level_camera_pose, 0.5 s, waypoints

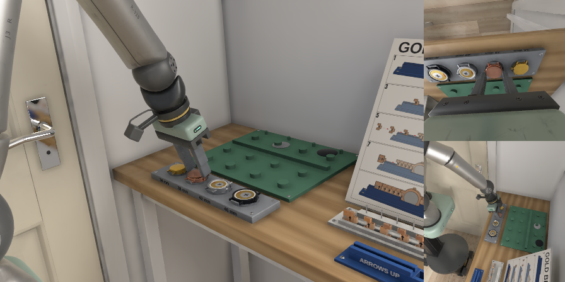R -63 369 840, 23 95 21, -67 0 74, 36. Camera 404, -3 35 94, 100 9 0
R484592460523595521433500574036

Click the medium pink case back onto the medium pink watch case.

R484593460523595521433500574051
